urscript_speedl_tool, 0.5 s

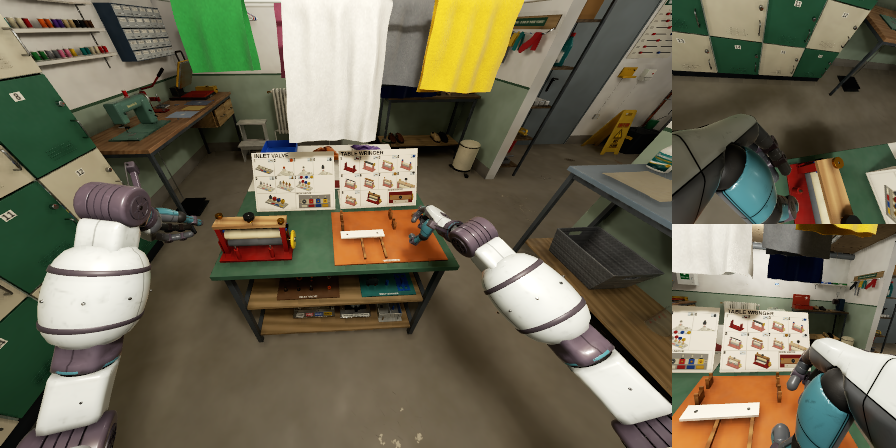R 275 551 599, -41 84 36, 30 -25 92, 32, tips 23 22 136, 24 94 138, 9 55 93. L -441 455 508, 41 65 64, 84 -54 2, 30, tips 22 -33 153, 30 -83 155, 6 -83 155. Base. Head -3 41. Camera 745, 0 66 75, 100 0 0

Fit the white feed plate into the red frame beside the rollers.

speedl(in_tool([0.072, 0.074, 0.214, 0.34, -0.48, -0.27]), a=5) # right
rq_move(186) # right
set_thumb([0.000, 0.000, 0.000]) # right
set_index([0.000, 0.000, 0.000]) # right
set_middle([0.000, 0.000, 0.000]) # right
speedl(in_tool([-0.074, 0.139, 0.171, -0.30, 0.32, -0.49]), a=5) # left
rq_move(192) # left
set_thumb([0.000, 0.000, 0.000]) # left
set_index([0.000, 0.000, 0.000]) # left
set_middle([0.000, 0.000, 0.000]) # left
set_base([0.000, 0.000, 0.000])
set_head([0.00, 0.00])
